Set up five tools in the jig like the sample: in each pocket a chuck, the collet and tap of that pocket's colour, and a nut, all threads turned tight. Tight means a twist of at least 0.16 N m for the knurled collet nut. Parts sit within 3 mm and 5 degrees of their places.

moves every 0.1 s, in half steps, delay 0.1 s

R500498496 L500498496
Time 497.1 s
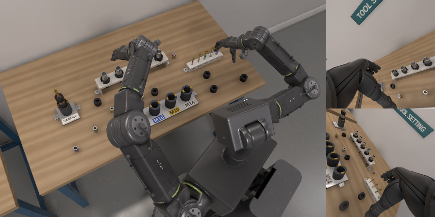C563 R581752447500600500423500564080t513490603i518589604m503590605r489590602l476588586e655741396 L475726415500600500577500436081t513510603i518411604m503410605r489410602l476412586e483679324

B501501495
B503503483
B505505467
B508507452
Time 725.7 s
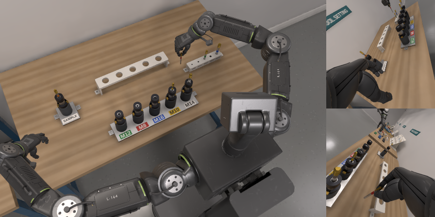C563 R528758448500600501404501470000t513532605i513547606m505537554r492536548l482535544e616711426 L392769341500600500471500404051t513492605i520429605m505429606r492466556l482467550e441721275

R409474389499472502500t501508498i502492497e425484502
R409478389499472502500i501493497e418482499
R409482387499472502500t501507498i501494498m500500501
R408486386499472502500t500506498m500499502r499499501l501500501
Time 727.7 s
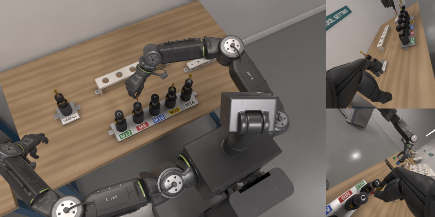C563 R483757396500600500427500431000t513532605i513547606m505537556r492535550l482534546e573710419 L392769341500600500471500404051t513492605i520429605m505429606r492466556l482467550e441721275

R500510496
R500516496
R499518497
R501516498
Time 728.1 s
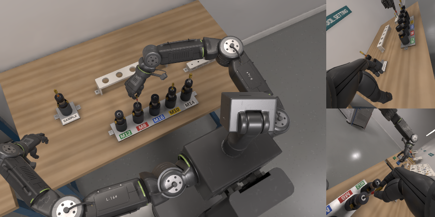C563 R483759395500600500427500431000t513532605i513547606m505537556r492535550l482534546e572711419 L392769341500600500471500404051t513492605i520429605m505429606r492466556l482467550e441721275

R503512499
R504508500
R504506500
R503504499
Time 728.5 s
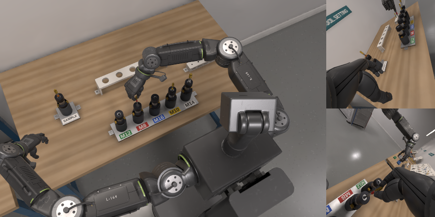C563 R483761395500600500427500431000t513532605i513547606m505537556r492535550l482534546e572712419 L392769341500600500471500404051t513492605i520429605m505429606r492466556l482467550e441721275

hold
hold
hold
hold
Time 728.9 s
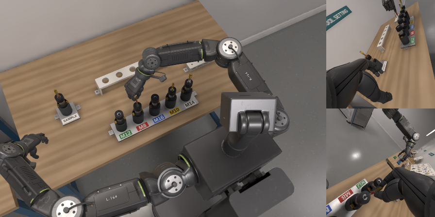C563 R483762395500600500427500431000t513532605i513547606m505537556r492535550l482534546e572713419 L392769341500600500471500404051t513492605i520429605m505429606r492466556l482467550e441721275

R505502498
R505508498
R504514500
R504518500
R506522501e498504499
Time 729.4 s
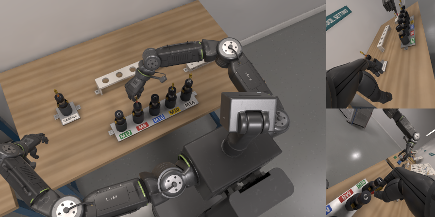C563 R483764395500600500427500431000t513532605i513547606m505537556r492535550l482534546e572714419 L392769341500600500471500404051t513492605i520429605m505429606r492466556l482467550e441721275

R506524501e494508499
R506524501
R504524500
R504520500
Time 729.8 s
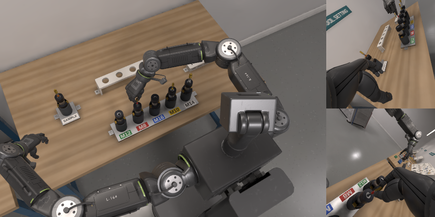C563 R483768396500600500427500431000t513532605i513547606m505537556r492535550l482534546e572715419 L392769341500600500471500404051t513492605i520429605m505429606r492466556l482467550e441721275

R503514499
hold
R503502499
hold
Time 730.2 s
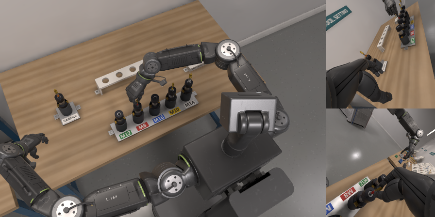C563 R483770396500600500427500431000t513532605i513547606m505537556r492535550l482534546e572716419 L392769341500600500471500404051t513492605i520429605m505429606r492466556l482467550e441721275

hold
Rt500504499i501495499
Rt500501500i500498500
Rt500499500i500501500
R503492499t500499500
R503470499t500498500i500502500
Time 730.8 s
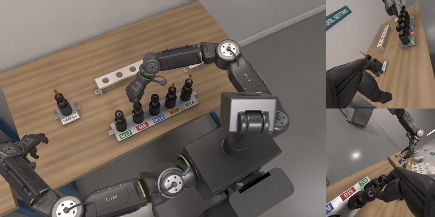C563 R483770396500600500427500431000t513530605i513548606m505537556r492535550l482534546e572716419 L392769341500600500471500404051t513492605i520429605m505429606r492466556l482467550e441721275

R507446504500502500500t500498500i499503500
R529428522500512500500t500495500i499506500m500500501r500500501l500500501
R555424546500522500500t500490499i499510499m500499503r500500502e562448518
R579434569500528500500t500488499i500512499m500499504l500500501e588450525
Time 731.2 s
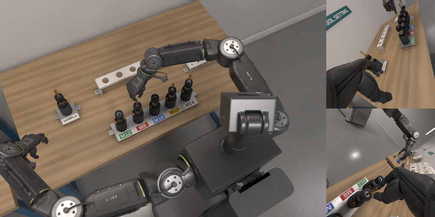C563 R486760399500600500424500435007t513525605i513554606m505537558r492535551l482534547e577711421 L391769341500600500471500404051t513492605i520429605m505429606r492466556l482467550e441721275

R594450584500532500500r500500502l500500501e604462526
R603466593500534500500t500495500i500505500l500500501e612476523
R604476595500534500500m500501502r500500502l500500501e613484517
R606482596498534499500r500499502l501499503e611490511
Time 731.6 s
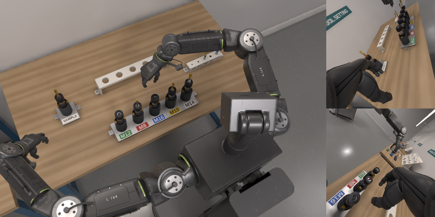C563 R502754413499600500413500450021t513516604i513563605m505536561r492535553l481534548e595705425 L392769341500600500471500404051t513492605i520429605m505429606r492466556l482467550e441721275

R606486596498534499500r500499502l501499502e607494505
R609490595499534497500m500500501
R608494597501534498500
R608498597501534498500
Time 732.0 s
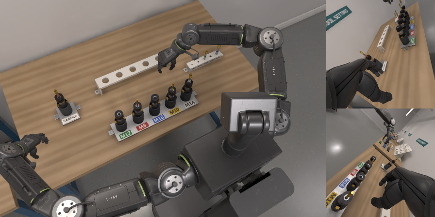C563 R518752429500600500405500468021t513516605i513563605m505537562r492534555l482533550e613705425 L392769341500600500471500404051t513492605i520429605m505429606r492466556l482467550e441721275

R608500597500534500500e587510488
R608504597500534500500e579510486
R608506597501534498500e573510483
R606508596501534498500e565512483
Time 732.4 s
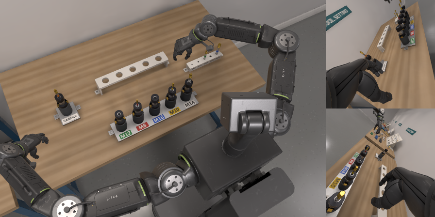C563 R535752446499600500401499487021t513516605i513563605m505537563r492534555l482533550e627707423 L392769341500600500471500404051t513492605i520429605m505429606r492466556l482467550e441721275

R606510596501534498500e557516484
R607512595500534500500e553518484
R607516595500534500500e546518485
R607520595501534498500e539518486
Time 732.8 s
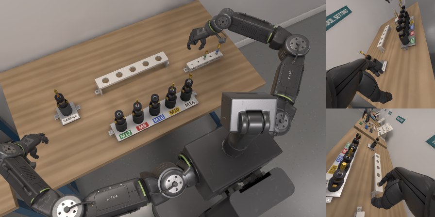C563 R552754461499600500400499506021t513516605i513563605m505537563r492534555l482533550e637709420 L392769341500600500471500404051t513492605i520429605m505429606r492466556l482467550e441721275

R607524595501534498500e530518489
R604530595501534498500e522518491
R602534595503536499500
R601542592503536499500
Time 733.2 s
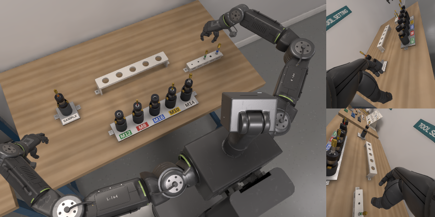C563 R569759477500600499403500525021t513516605i513563605m505537563r492534555l482533550e641713418 L392769341500600500471500404051t513492605i520429605m505429606r492466556l482467550e441721275

R599550588503534499500
R593566583500534500500
R582578573500534500500
R560582555501530498500e487532509
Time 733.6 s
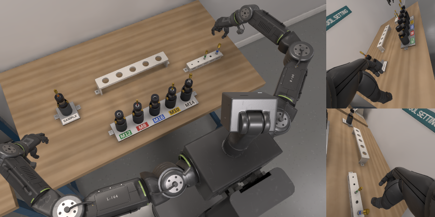C563 R583769491499600499410500543021t513516605i513563605m505537563r492534555l482533550e642718419 L392769341500600500471500404051t513492605i520429605m505429606r492466556l482467550e441721275

R539578533503524499500e488524510
R519562516
R509542505
R504524500
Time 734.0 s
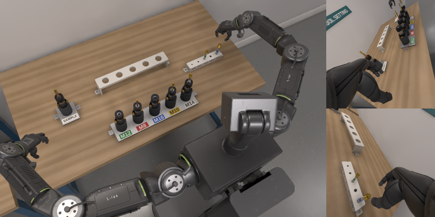C563 R588780496500600500415500552021t513516605i513563605m505537563r492534555l482533550e641721420 L392769341500600500471500404051t513492605i520429605m505429606r492466556l482467550e441721275

R503512499
R501506498
hold
hold
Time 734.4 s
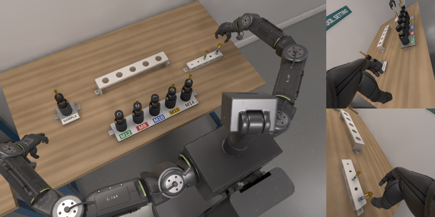C563 R588781496500600500415500552021t513516605i513563605m505537563r492534555l482533550e640722420 L392769341500600500471500404051t513492605i520429605m505429606r492466556l482467550e441721275

hold
hold
hold
R501498498
R499498497
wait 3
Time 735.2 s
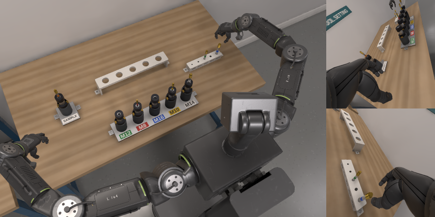C563 R588781496500600500415500552021t513516605i513563605m505537563r492534555l482533550e640722420 L392769341500600500471500404051t513492605i520429605m505429606r492466556l482467550e441721275

R501514498t500503500i500497500
R501528498
R501546498t501508499i501492499m500500498r500500498l500501498
R500552500t500501500i500499500m499500500r499500500l500500501
R501552498t500505499i500495499m500500499r500500499l500500499
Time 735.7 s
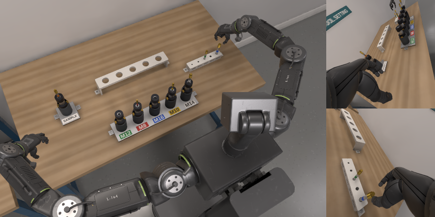C563 R588786496500600500415500552014t513521604i513558605m505537562r492534554l482533549e639725420 L392769341500600500471500404051t513492605i520429605m505429606r492466556l482467550e441721275

R501544498t499498500i499502500m500500501r500500501l500500501
R502530496
R501516498
R501508498
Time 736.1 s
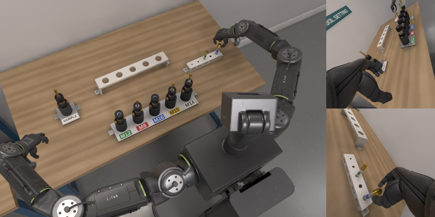C563 R588793496500600500415500552015t512520604i513559605m505537562r492534555l482533550e638728421 L392769341500600500471500404051t513492605i520429605m505429606r492466556l482467550e441721275

R501502498
hold
hold
R504498497t500504500i500497500
R505498496
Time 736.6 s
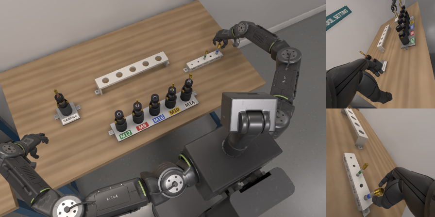C563 R588794496500600500415500552015t512520604i512559605m505537562r492534555l482533550e638728421 L392769341500600500471500404051t513492605i520429605m505429606r492466556l482467550e441721275

Rt500504500i500496500
R505500496t500503500i500496500
Rt500503500
Rt500503500i500496500
